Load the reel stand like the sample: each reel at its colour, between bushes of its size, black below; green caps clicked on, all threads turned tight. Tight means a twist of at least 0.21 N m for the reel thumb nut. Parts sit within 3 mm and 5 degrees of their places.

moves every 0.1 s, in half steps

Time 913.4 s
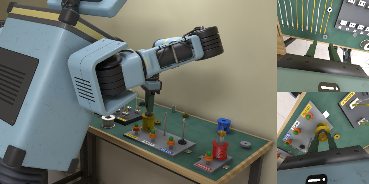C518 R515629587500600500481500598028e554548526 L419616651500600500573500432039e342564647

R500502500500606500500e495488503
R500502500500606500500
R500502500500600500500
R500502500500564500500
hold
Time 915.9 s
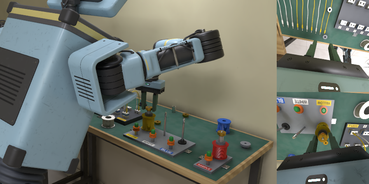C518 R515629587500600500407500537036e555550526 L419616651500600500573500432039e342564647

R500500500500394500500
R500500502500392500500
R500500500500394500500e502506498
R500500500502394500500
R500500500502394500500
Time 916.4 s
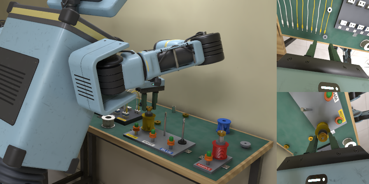C518 R515629587500600500418500443036e555552526 L419616651500600500573500432039e342564647

R500502500500394500500e500502502
R500500500500394498500
R500500500500394498500
R500500500500394500500
R500500500500394500500e502508498
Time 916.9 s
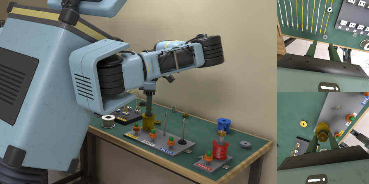C518 R515629587500600500502500400036e556554525 L419616651500600500573500432039e342564647

R500500500500394500500
R500500500500394500500e500500500
R500500500500394500500
R500500500500394500500
R500500500500394500500
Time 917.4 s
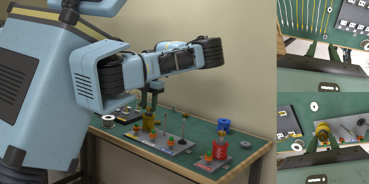C518 R515629587500600500584500446036e556556525 L419616651500600500573500432039e342564647

R500500500500394500500e500500500
R500500500500394500500
R500500500500402500500
R500502500500438500500
hold
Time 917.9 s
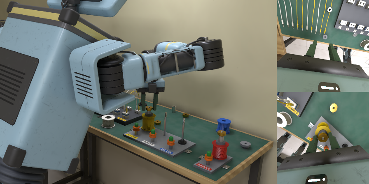C518 R515630587500600500598500520036e556557525 L419616651500600500573500432039e342564647

R500498500500496500500
hold
R500500500500500500463
hold
hold
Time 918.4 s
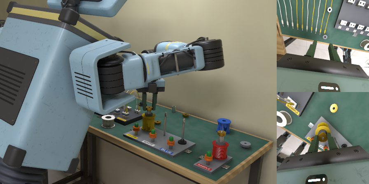C518 R515629587500600500598500521029e556557525 L419616651500600500573500432039e342564647

hold
R500500500500524500500
R500502500500566500500e500492498
R500502500500596500500
R500502500500606500500
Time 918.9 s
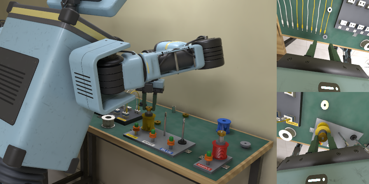C518 R515629587500600500595500470028e556556525 L419616651500600500573500432039e342564647

R500502500500608500500e500498500
R500502500500608500500
R500502500500606500500e500492498
R500502500500606500500
R500502500500606502500
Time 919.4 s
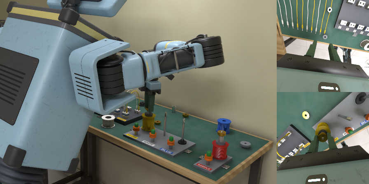C518 R515629587500600500527500404028e556555525 L419616651500600500573500432039e342564647

R500502500500608502500e500494498
R500502500500608500500
R500502500500606500500
R500502500500606500500e498490502
R500502500500608500500
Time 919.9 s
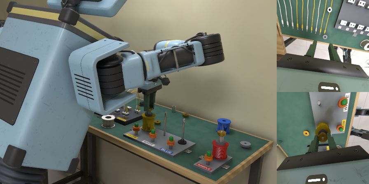C518 R515629587500600500435500424028e556553525 L419616651500600500573500432039e342564647

R500502500500608500500
R500502500500608502500
R500502500500606502500e500494502
R500502500498606502500
R500502500498608500500
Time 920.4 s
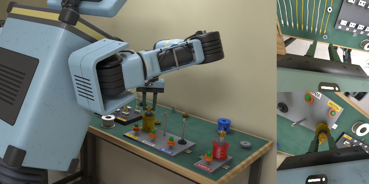C518 R515630587500600500401500513028e555551526 L419616651500600500573500432039e342564647

R500502500500608500500e495488503
R500502500500606500500
R500502500500606500500
R500502500500608500500
R500502500500608502500e495488503
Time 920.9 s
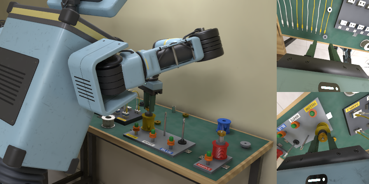C518 R515630587500600500457500590028e554549526 L419616651500600500573500432039e342564647

R500500500500584502500
R500500500500542500500
hold
hold
hold
R500500500500534500500
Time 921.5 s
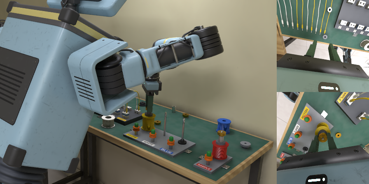C518 R515630587500600500484500599027e554548526 L419616651500600500573500432039e342564647

R500500500500564500500
R500500500500550500500
hold
hold
hold
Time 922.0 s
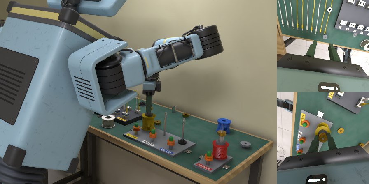C518 R515630587500600500513500599027e554547527 L419616651500600500573500432039e342564647

R500500500500522500500
R500500500500536500500
R500500500500528500500
hold
hold
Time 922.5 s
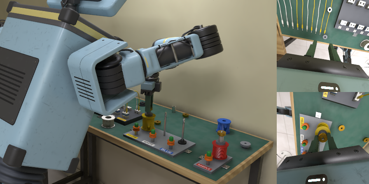C518 R514630587500600500528499596028e554547527 L419616651500600500573500432039e342564647

R500500498500504500513
hold
hold
hold
R500498502
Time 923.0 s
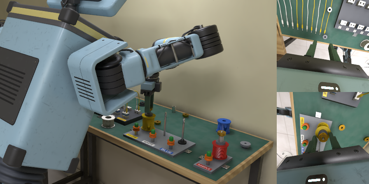C518 R515630587500600500530500595040e554547527 L419616651500600500573500432039e342564647

R500484500
R502468500500498500500
R501464506498484498500
R500470512497472495500e487480512
R500476520497464493500e484482519
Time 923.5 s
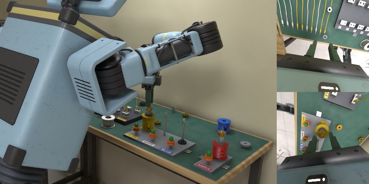C518 R515623588502600500520500598040e552543527 L419616651500600500573500432039e342564647

R499482526500464492500
R500486531502464492500
R500488533502464492500
R499490535502462492500
R497492536502462492500
